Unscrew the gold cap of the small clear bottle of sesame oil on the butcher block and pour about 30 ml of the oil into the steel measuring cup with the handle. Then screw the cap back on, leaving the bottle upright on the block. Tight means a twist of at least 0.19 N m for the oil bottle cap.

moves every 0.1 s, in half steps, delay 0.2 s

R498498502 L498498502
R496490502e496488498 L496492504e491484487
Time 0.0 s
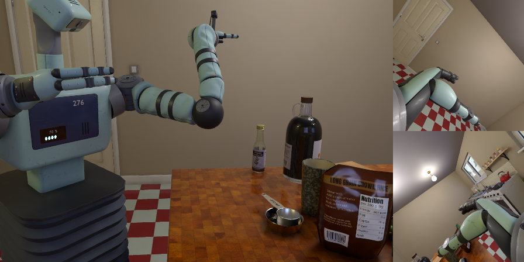C514 R458508373570496571570487430081t513490603i518589604m503590605e358563341 L530483548587498550549494413081t513510603i518411604m503411605e507539458

R496474504e490466499 L494476504e476452469
R494458504e486444501 L494460504e466430464
R494448504498500498500e486436501 L494450504498500498500e464422468
R496448502e490438501 L496448502e466426474
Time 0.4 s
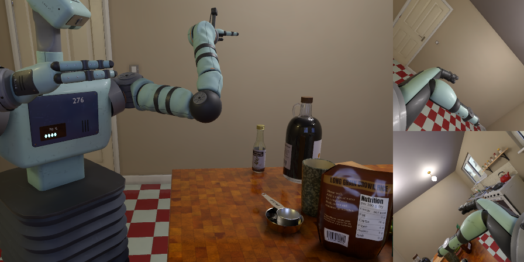C514 R458505373570496571570487430081t513490603i518589604m503590605e357559341 L530479548587498549549495413081t513510603i518411604m503411605e505533455

R500454500e492444500 L500454500500500500500e469436478
R504466500502500502500e490454505 L504464498e471448482
R504484500e488468507 L504482498e473464484
L502496500500500502500e483484489
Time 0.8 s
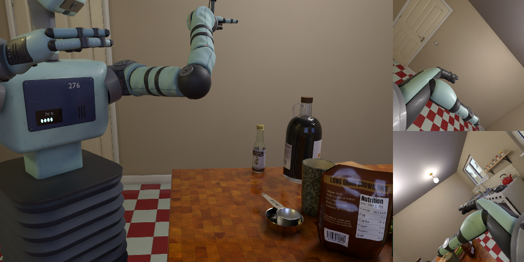C514 R457494373570496571570486430081t513490603i518589604m503590605e354546341 L529469548587498549549494413081t513510603i518411604m503411605e498516449

R498500500 Le494498492
L498498502500500500500
hold
L498496504
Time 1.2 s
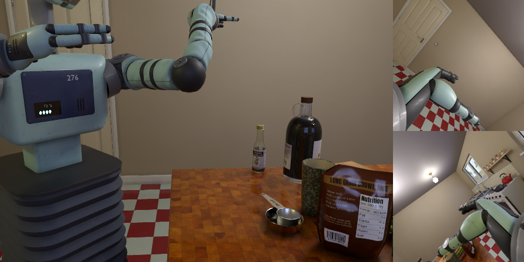C514 R458494372570496571570487430081t513490603i518589604m503590605e353542342 L530468547587498549549494413081t513510603i518411604m503411605e494511447

Rm500499500
Ri498500500m500484499
Ri496500500m500463488
Ri496500500m501453468
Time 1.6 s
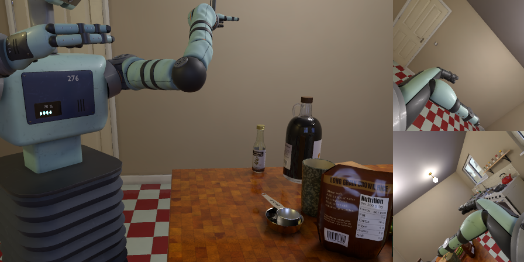C514 R458494373570496571570487430081t513490603i517589604m503585605e353541342 L530468547587498549549494413081t513510603i518411604m503411605e494511447

Ri497500500m502464463
Rm501484473
Rm501496488
Rm500499494
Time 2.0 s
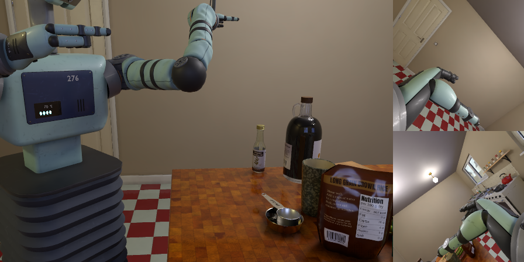C514 R458494372570496571570487430061t513490603i513589604m505538572e353541342 L530468547587498550549494413081t513510603i518411604m503411605e494511447

Rm500500496
R500498502502500502500m500500497 L504502502500500496500
R504498500504500504500 L516512499498502492500
R508502496510500505500 L536526494495506484500
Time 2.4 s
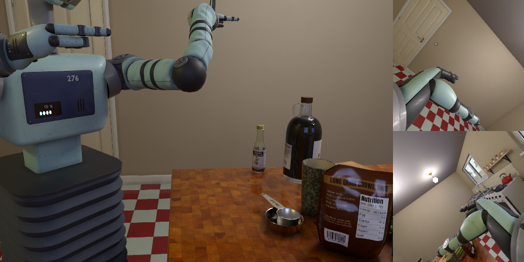C514 R458494372570496571570488430061t513489603i513589604m505537563e353541342 L530468547587498550549494413081t513510603i518411604m503411605e494511447

R513504491517500509500 L555540489495508476500
R517506487523500513500 L569552490494510470500
R519508485525500514500 L576558491494512466500
R519510487525500514500 L576564497494514468500
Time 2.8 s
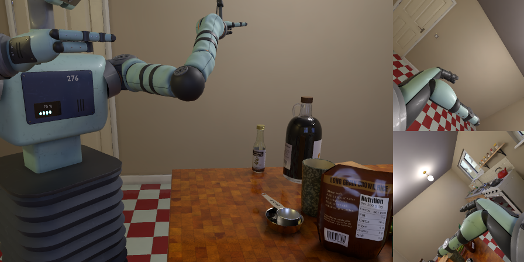C514 R460495370570492571571499429061t513489603i513589604m505537562e354542342 L539475545588487546544485411081t513510603i518411604m503411605e493517446

R519510489527500514500 L576566503496516470500
R519512491527500516500 L575568511500520474500
R521512491527500516500 L573572517504522476500e512594557
R521512491525502516500 L568576526509524481500e507614580
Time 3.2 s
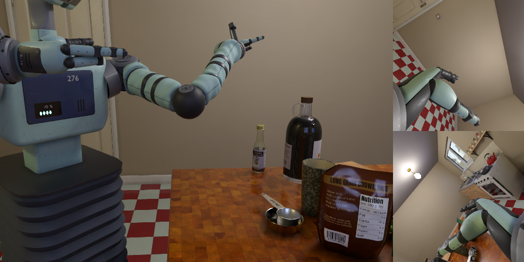C514 R465498367572486568569524432061t513489603i513589604m505537562e359542342 L559491544587465535526473407081t513510603i518411604m503411605e494534452

R520514493525502516500 L560578534511526487500e498624602
R520514495525500516500 L549578541514528493500e484628625
R518514497525500516500 L537574544518530499500
R518514497525502516500 L525570543522530507500
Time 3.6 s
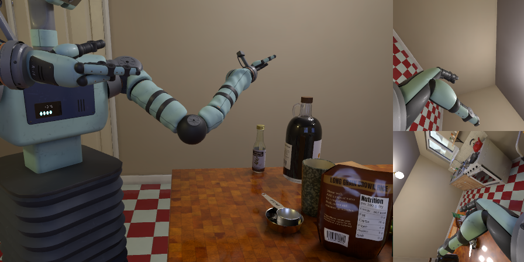C514 R470501364574482565565543438061t513489603i513589604m505537562e362542342 L572506549587454518508477403081t513510603i518411604m503411605e495553466

R518516499525502516500 L512564537523528513500
R518516499525500518500 L504560530523526517500
R518518499525500518500 L497556524523526519500
R518520501525502518500 L491554519521526521500
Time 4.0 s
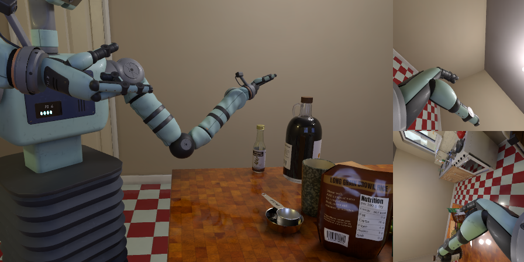C514 R475505364577479561558562448061t513489603i513589604m505537562e367542342 L577521557590457493488491401081t513510603i518411604m503410605e486575498

R518518503523502519500 L487550513521524521500
R518520503523502519500 L482548507521524523500
R516520505523502519500 L478548501520524525500
R514520507523502521500 L476548496520522525500
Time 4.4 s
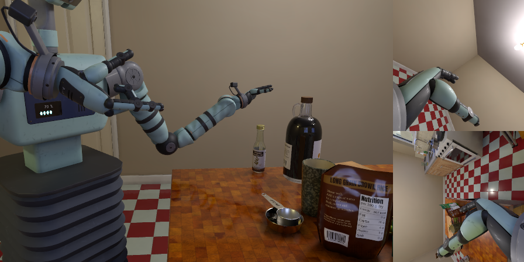C514 R480510364580479556548579461061t513489603i513589604m505537562e371541342 L575534561592473471471503404081t513510603i518411604m503410605e470582526

R515520509523504521500 L475548490520522525500
R517520509521504521500 L473548484520522525500e437456586
R515522511521502523500 L471548478520520527500e443452578
R513520513521504523500 L468550472518520527500e450452565
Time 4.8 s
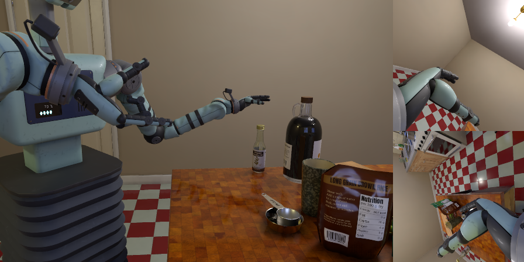C514 R484515366584482551534591476061t513489603i513589604m505537562e376540342 L571546559589495454455509411081t513510603i518411604m503410605e455577547

R513522515521504523500 L466552466516520527500e457452557
R513520515519504521500 L463550460516518527500e465452548
R511522517519504523500 L463552452516518529500e472456540
R509520517519504523500 L463554446516518529500
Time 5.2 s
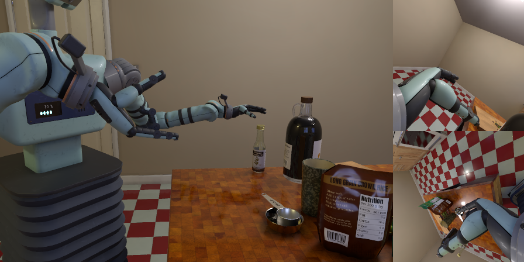C514 R488521368588489546518598491061t513489603i513589604m505537562e382539343 L564559552580519443441510420081t513510603i518411604m503410605e444568561

R509520517517504523500 L460554440516518529500
R507518518515504521500 L462550438514516527500
R505514516513504517500 L468544442511514523500
R503510510511502513500 L475534455509510517500
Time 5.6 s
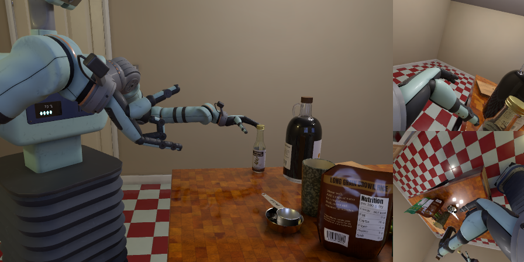C514 R491526372590498543500600504061t513489603i513589604m505537562e387537345 L555573540566542437430504429081t513510603i518411604m503410605e439561567

R500504506506502508500 L482520471507506512500
R498500504502502504500 L489508485502504506500
hold
hold
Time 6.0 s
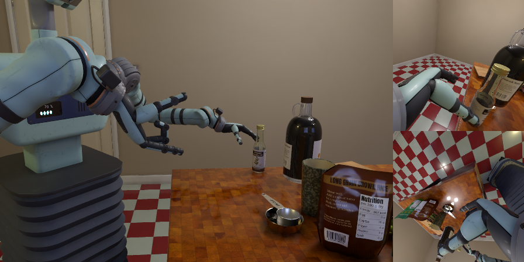C514 R492529374591503541492599511061t513489603i513589604m505537562e390537345 L551580531556553437425500434081t513510603i518411604m503410605e438560568

hold
R498498498
hold
L496492498
hold
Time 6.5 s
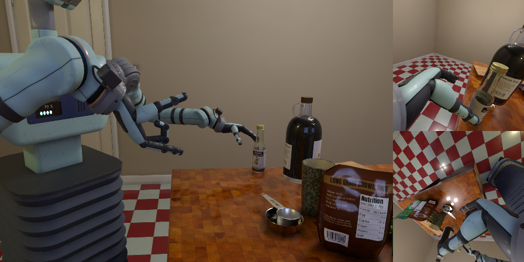C514 R492529375591503541491599511061t513489603i513589604m505537562e390536346 L551581531556553436425500434081t513510603i518411604m503410605e439559568

hold
hold
L505504488t500495501i500505501m500505500
L514512473
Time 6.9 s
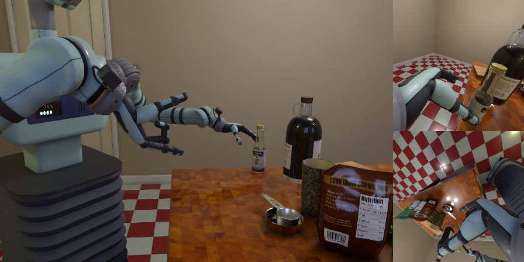C514 R492529374591503541492599511061t513489603i513589604m505537562e390536346 L550580531556553436425500434081t513510603i518411604m503410605e439559568

L524520460i500505501m500505500
L529524454t500494500i500505500m500505500
L527524456i500505500m500505500e536532466
L526522460t500495500i500504500m500505500e532526470
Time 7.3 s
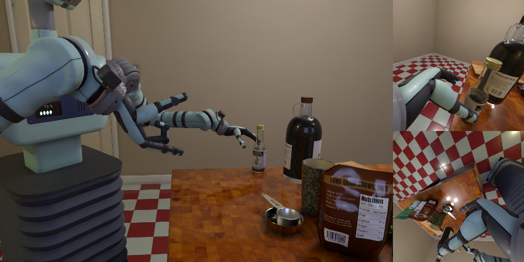C514 R492529374591503541491599511061t513489603i513589604m505537562e390536346 L554583526556553436425500434077t513506604i518416605m503415605e442564564

L522520469t500495500i500504500m500505500
L518518475t500494500i500504500m500505500
L513512481t500494500i500504500m500505500
L509506487t500495500i500504500m500505500
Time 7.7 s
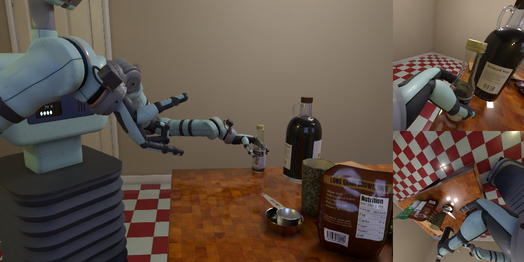C514 R492529374591503541491599511061t513489603i513589604m505537562e390537345 L560589517556553436425500434065t513499604i518422606m504421605e449571557

Lt500495500i500504500m500505500
L498498498t500495500i500504500m500505500
Lt500495500i500504500m500505500
Lt500496500i500504500m500505500
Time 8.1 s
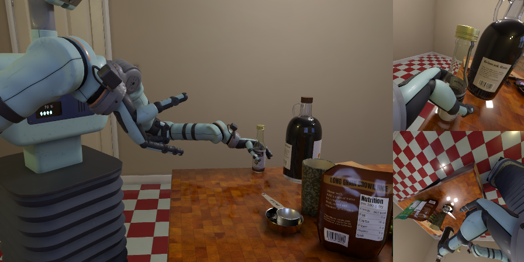C514 R492529374591503541491599511061t513489603i513589604m505537562e390536345 L563592514556553436425500434053t513493604i518427605m504427605e452573554

Lt500496500i500505500m500505500
Lt500496500i500505500m500505500
Lt500496500i500505500m500505500
Lt500496500i500505500m500505500
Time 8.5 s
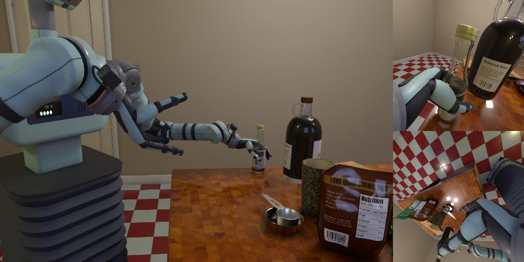C514 R492529374591503541492599511061t513489603i513589604m505537562e390536345 L563592514556553436425500434042t513488604i518432605m504433605e452573554

Lt500496500i500505500m500505500
Lt500496500i500506500m500505500
Lt500496500i500506500m500505500
Lt500501500i500506500m500505500
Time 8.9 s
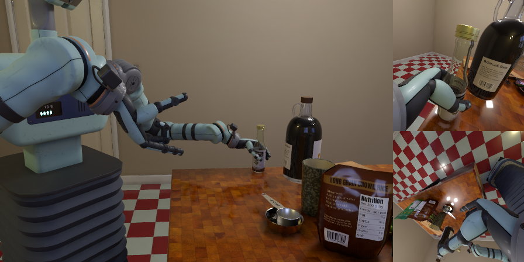C514 R492529374591503541492599511061t513489603i513589604m505537562e390536345 L563592514556553436425500434032t513484604i517438605m504440605e452573554

Lt500492499i500505499m500502499
Lt502474492i500514495m500507497
Lt505460482i499522490m500511495
Lt505461480i499522490m500514494
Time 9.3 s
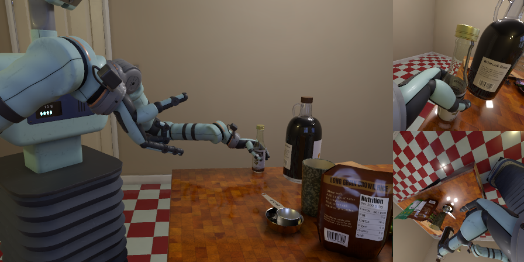C514 R492529374591503541491599511061t513489603i513589604m505537562e390536345 L563592514556553436425500434025t513481604i518445605m504444605e452573554

Lt504466483m500513494
Lt504469485
Li498517493
Li498516494
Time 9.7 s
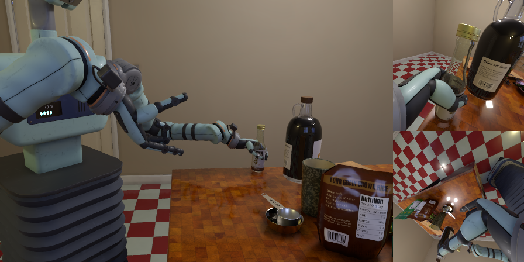C514 R492529374591503541491599511061t513489603i513589604m505537562e390536345 L563592514556553436425500434011t513473601i518450602m503447604e452573554

hold
Lt508468484i493512496
hold
Lt509470485i493514495
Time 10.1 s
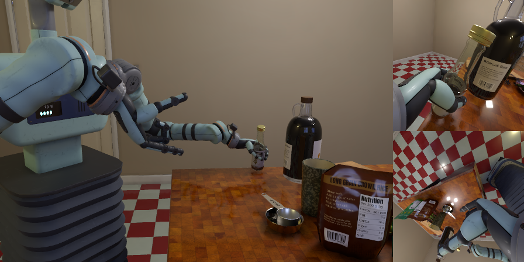C514 R492529374591503541492599511061t513489603i513589604m505537562e390536345 L563592514556553436425499434010t510473601i525453601m503448604e452573554

Li496516494m501505498
hold
R496498500502500500500t500503501i500498501 L496494498i501516494m500501500
R498496500502500502500t500508501i500492501 L498484498
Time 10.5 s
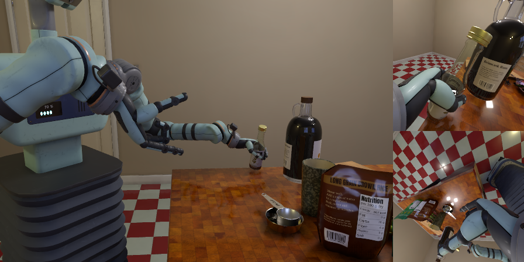C514 R492529375591503541492599511061t513489603i513589604m505537562e390536345 L563592514556553436425500434006t513472601i514451601m504454601e452573554

R498496502504502506500t500510498i500489497 L496470496
R496494506509504511500t500511492i500488491 L486458475500508500500
R497492508511504517500t500511487i500492488 L475452451500518498500
R499494508513506523500t501510492i500494494e524482506 L463460428498524498500e507482516
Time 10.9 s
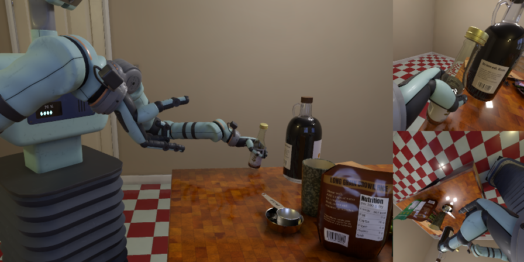C514 R493529375591504540489599513049t513497604i513581606m505537562e391536346 L563589513556553436425500434007t513472601i514451601m503454601e452572554

R499496510514506525500t500514498i501488498m500500498 L454474413498528500500e509486511
R499496514514508525500t500501497i500498495m501500500 L450484409498530500500e508488507
R497496514514508525500t499504500i500496499m500500499 L448486409498532498500
R495498516512508525500t501513497i502488497m500500498 L444486411498532498500t504469484m500502499
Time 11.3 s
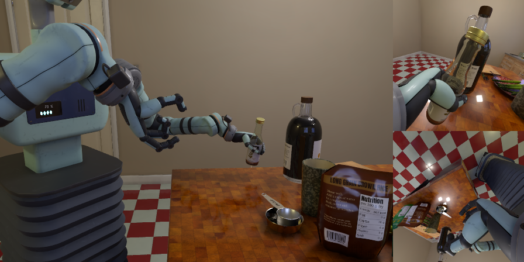C514 R493529377591515538474594524029t513511594i513568596m505537562e395532347 L555582499545552427415500447007t513472601i514451601m504454601e453569557

R495500518510508525500t499497498i499503498m500500501 L443490413496532500500
R495500520510508527500t500502497i500498496m500500501 L441490414496532500500
R495504522510508527500t499490498i498510498m500500502 L439490414498532500500
R496504524510508525500t500494499i499506500 L439492414498532498500e528494496
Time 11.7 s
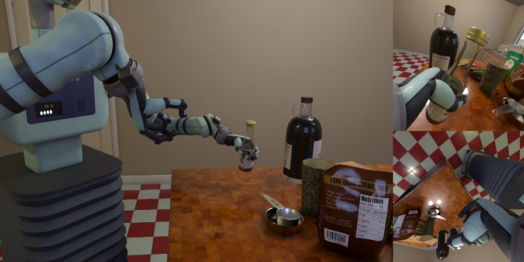C514 R493530380589530534459585534017t513519593i514560593m505537561e400527348 L543580479527550418405500468006t512472601i514451601m503454601e455569557

R494506524508510528500 L437496414498532498500
R494506524508510528500 L433496416498532500500
R492506529506510528500 L431496418498532500500
R490510529506510528500 L431500420498532498500
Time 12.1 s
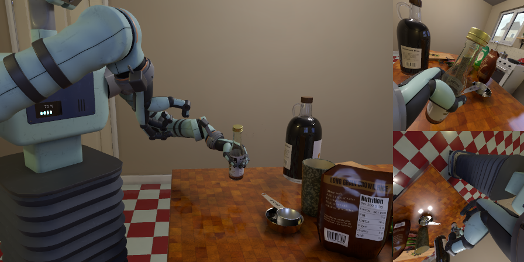C514 R492532386582548530443570544031t513510591i513569592m505537563e406523351 L528580457506549413400500493006t511472601i514451601m503454601e461569554

R492510531504510528500 L431500420498530498500
R492512531504510528500 L429502422498530500500
R490512531502510526500 L429502426498528500500t506470485i502515495m501503498
R490514533502510526500 L434502432498526498500
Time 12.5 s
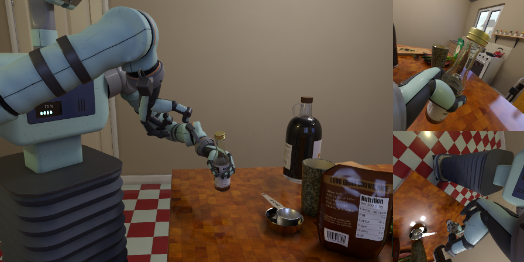C514 R491535392573564526434555551031t513509591i513570592m505537563e412520355 L513580440487547413401501516006t511472601i514451601m503454601e465573547

R490514535502510528500 L438504436498526498500m500501500
R488514535500512528500 L440504442498524500500e530506464
R488516535498512528500 L445504447500520500500
R490518537498510526500 L449508451500518498500
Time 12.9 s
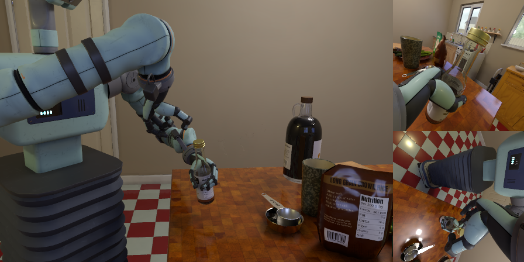C514 R489540400559578522428539557031t513509591i513570592m505537563e417519360 L498582425470546416406502534007t511472601i514451602m504455601e470576539

R488518537498512526500 L455514459500518498500
R488518537496512526500 L470524474500512500500
R488520539496512526500 L485532489
R491520541494512526500e522510537 L494524496500502500500
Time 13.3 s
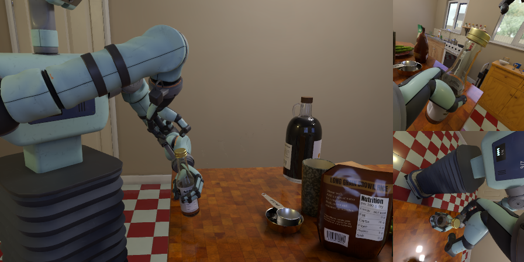C514 R487544406546588516427527563031t513509591i513570592m505537563e421518364 L489585416461546420411503545007t511472601i514451602m503454601e471578534

R490520539494512524500 L496514500
R490518533495510520500 L498508500
R492514527495508516500 L498504500
R493508516497504512500 L496502500
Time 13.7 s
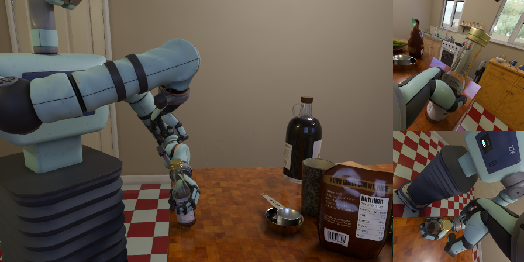C514 R485549415528596508429515569031t513509591i513570592m505537563e426520372 L487591415459545421412502547007t511472601i514451602m503454601e471579533

R495504508498502506500
R496500504500502502500 L498502498
hold
Lt504470485i502516494m500501499
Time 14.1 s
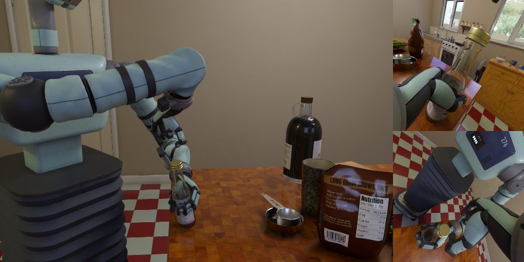C514 R484552419519598505430510571031t513509591i513570592m505537563e428520376 L487591415459546421412503547007t512472601i514451602m503454601e470579533

hold
hold
hold
R496496500
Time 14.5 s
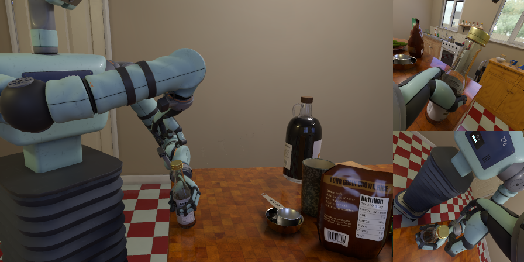C514 R484552419519598505431509571031t513509591i513570592m505537563e428520376 L487591415459546421412503547006t511472601i514452601m503455600e471579532

R496494498
hold
hold
R496498500
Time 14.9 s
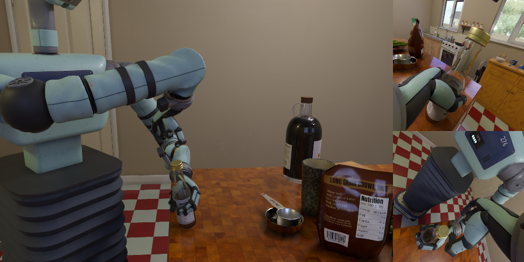C514 R484552419519598505431510571031t513509591i513570592m505537563e428520376 L487591415459546421412502547006t511472601i514452601m503455600e471579532

hold
R502504500500502502500 Lt504470485i502515495m500502499
R508516500502506506500
R512526501504510508500
